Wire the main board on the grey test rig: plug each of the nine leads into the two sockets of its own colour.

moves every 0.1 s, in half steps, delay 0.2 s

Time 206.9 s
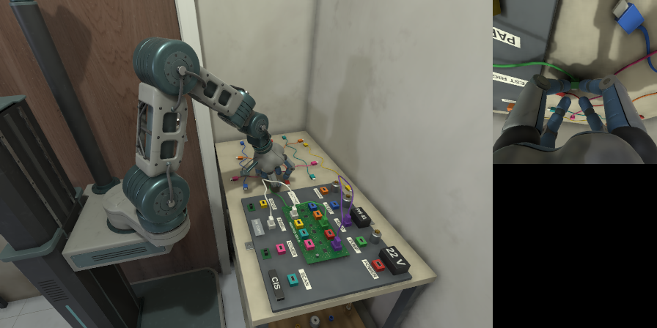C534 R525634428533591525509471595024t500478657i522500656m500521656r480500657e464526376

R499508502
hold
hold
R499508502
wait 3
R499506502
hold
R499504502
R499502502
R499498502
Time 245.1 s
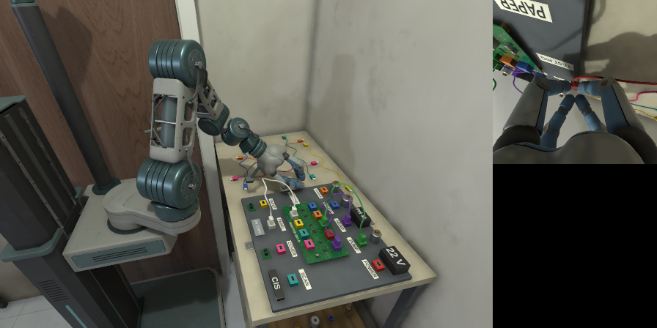C534 R540629417576565491532476592015t500478657i519500656m500513653r487500653e465530397

R498508499
hold
hold
Rt500507497i492500496m500498499r502500499
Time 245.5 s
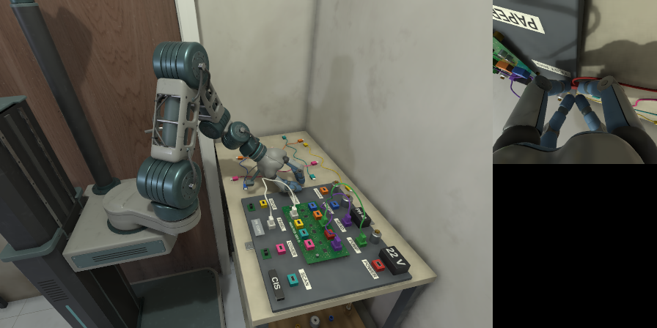C534 R540631417576565491531476592015t500478657i519500656m500513653r487500653e466530399

Rt500508496i490500495m500496498r504500498
Rt500504498i495500498m500498499r502500499
Rt500499500i500500501m500501500r499500500
R500504500i501500500
R501512498
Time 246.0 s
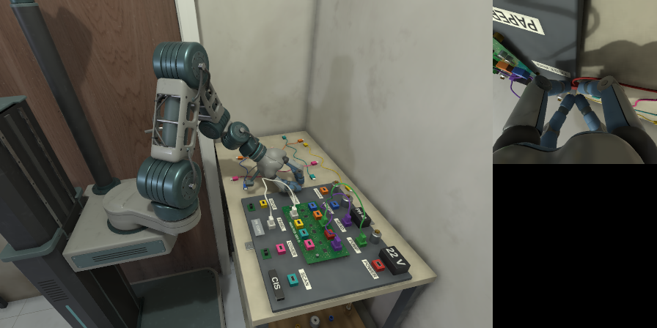C534 R540631417576565491531476592015t500478657i519500657m500512653r488500653e466530399

R501516498
R500518500
R500520500i499500500m500505503r495500503
R500516500t500502500i496500499m500502502r498500502
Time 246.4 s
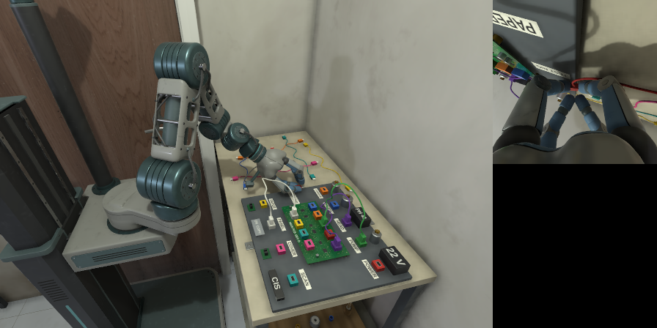C534 R540632416576564490531476592016t500478656i520500656m500513653r487500653e466531400

R500510500
R500502500501500502500
R499494502
R500484500
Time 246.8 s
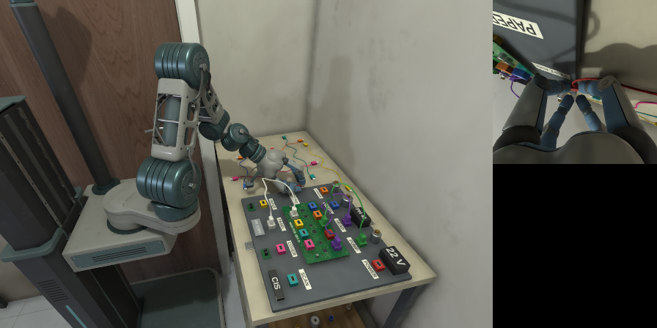C534 R540632416576564490531477592018t500478657i520500656m500515655r485500655e466531400

R502478501t500503499
R501476498
R501482498
hold
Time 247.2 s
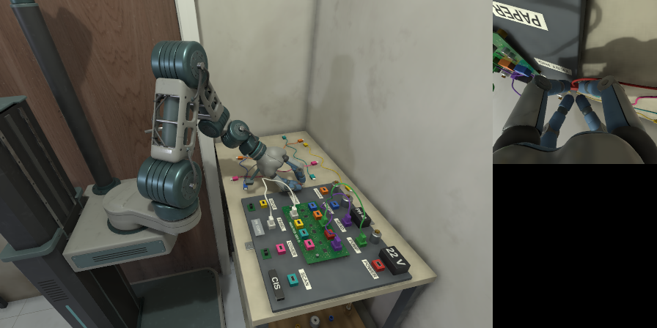C534 R540628417576565490532477592018t500478657i520500657m500515655r485500655e465529396

hold
hold
hold
Ri495500498m500499500r501500500
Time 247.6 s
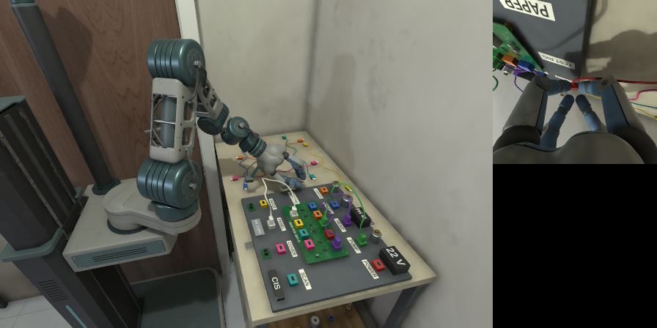C534 R540627416576565490532476592018t500478657i520500657m500515655r485500655e464529395

Rt500505498i492500497m500497499r503500499
hold
Rt500506498i492500497m500497499r503500499
Rm500498499r502500499
hold
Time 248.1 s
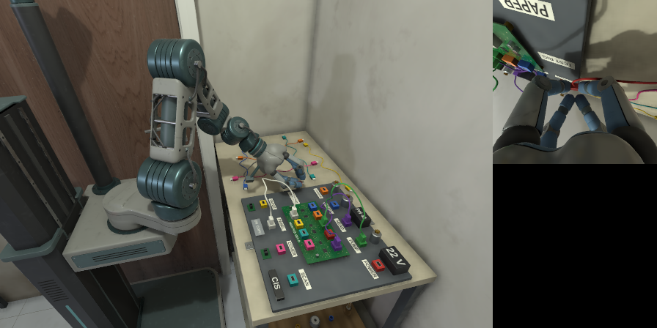C534 R540627416576565490532476592016t500478657i520500657m500513654r487500654e464529395

hold
R503480503508506515500
R505458505517514528500
R503438511533528530500i491500496m500498499r502500499
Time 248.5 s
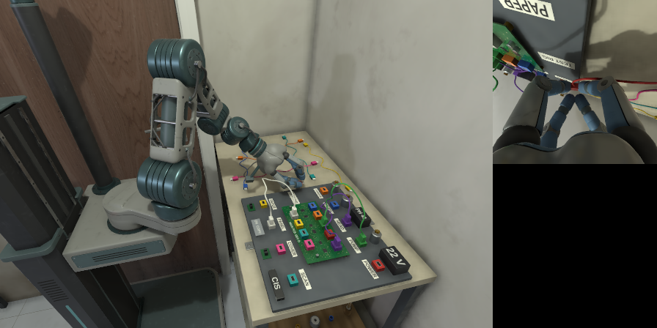C534 R540624417571570491536475590015t500479657i520500657m500512654r488500654e464528393

R501430519544542527500
R500424523549554526500t500507497i489500495m500496498r504500498
R499426520547558525500t500508496i487500494m500494497r505500497
R498428522543562526500t500509495i485500492m500493496r507500496
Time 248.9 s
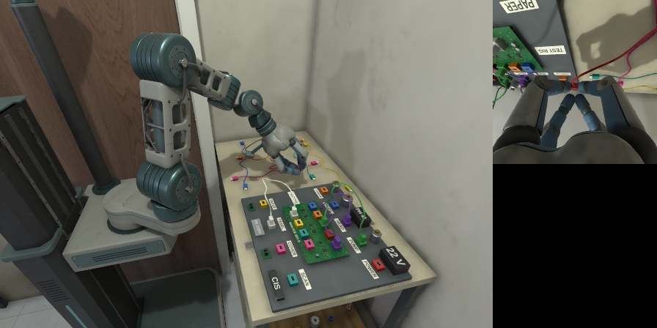C534 R540610420553585495567462563014t500479657i520500657m500511654r489500654e461524380

R498428522540564528500t500510495i483500491m500492495r508500495
R497432520538566529500t500511494i481500490m500491494r510500494
R495438509534566526500t500511495i482500491r509500495e519500499
R497458481531570517500m500491495
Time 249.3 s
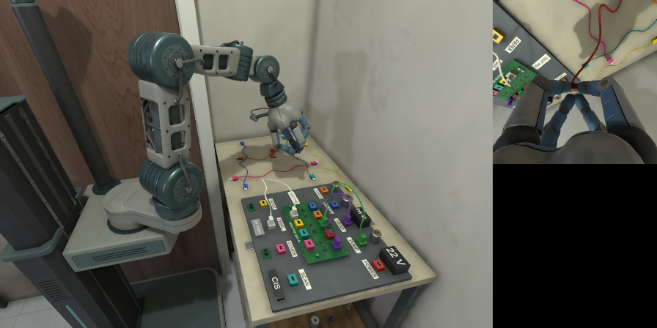C534 R538596425533594500593467515011t500479656i519500656m500510653r490500653e462524380

R497478449529574508500
R497494427529574502500
R498504416528574497500
R497508412528574495500
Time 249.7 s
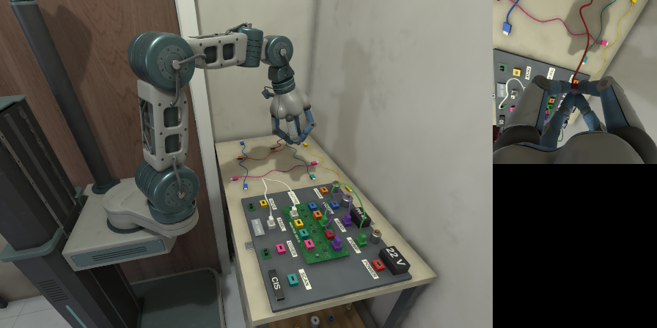C534 R538591416529596504590474466011t500479656i519500656m500510653r490500653e460523373

R499508415528574495500
R498508416530574496500
R498508416530574496500
R498508416532572496500
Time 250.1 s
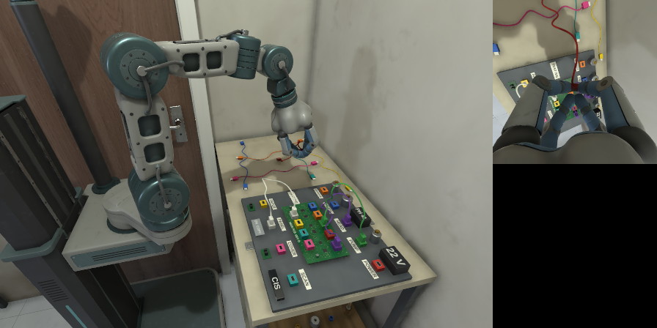C534 R538593398534594506558484420011t500479656i519500656m500510653r490500653e452522362

R500510419532572496500
R503518422534570497500
R504530424534568497500
R509556430532562496500
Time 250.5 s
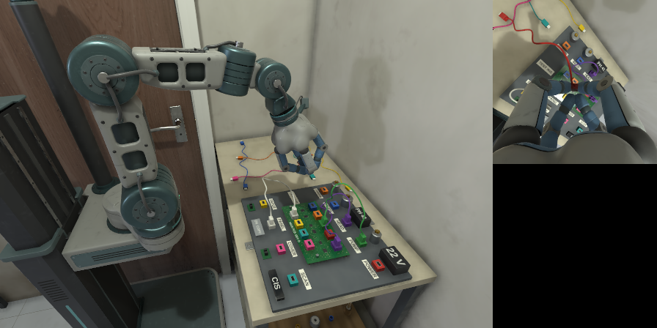C534 R539596379541591509503508400011t500479656i519500656m500510653r490500653e444522356

R513578437528552497500
R515586446524544496500e529504485
R513584452522540496500e533506484
R509572459518534497500e535508487
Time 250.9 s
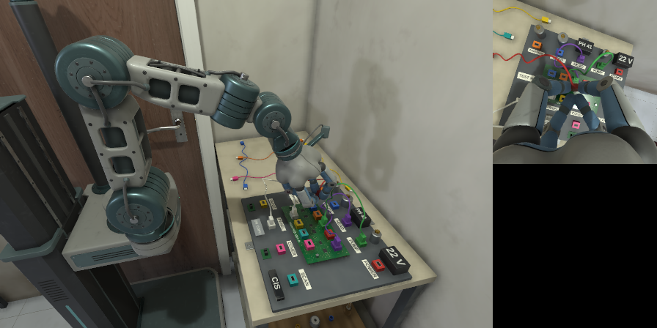C534 R542612366546588510467528410011t500479656i519500656m500510653r490500653e446522353

R509556469513526497500
R505532483509514498500
R502510492t500509496i485500492m500494497r506500497
Rt500505498i490500495m500499500r501500500
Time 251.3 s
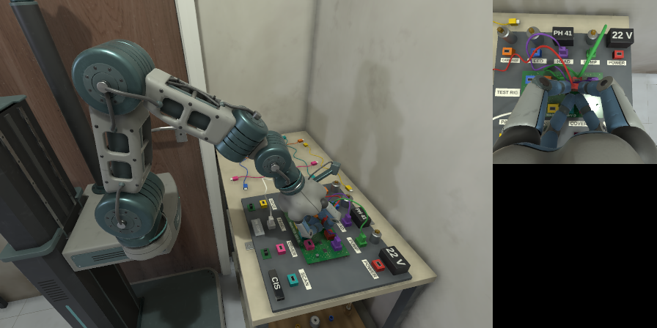C534 R543622361549587511454536419011t500479656i519500656m500510653r490500653e453524351

Rt500503499i492500496m500502501r499500501
Rt500504499
hold
hold
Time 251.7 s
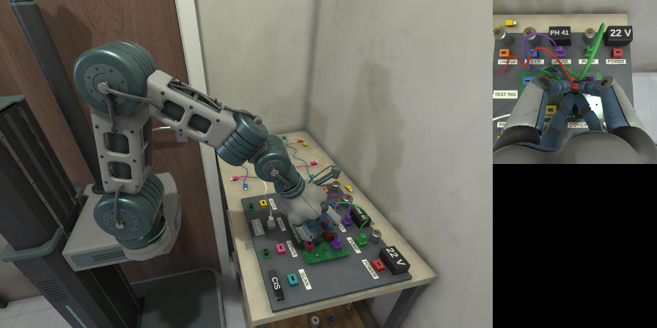C534 R543622361549586511454536419015t500478657i519500657m500512654r488500654e453524351

R502506499496488505500
R505510495493480509500
R507514496494486507500t500506497m500498499r502500499
R506512500498494501500t500505498m500499500r501500500
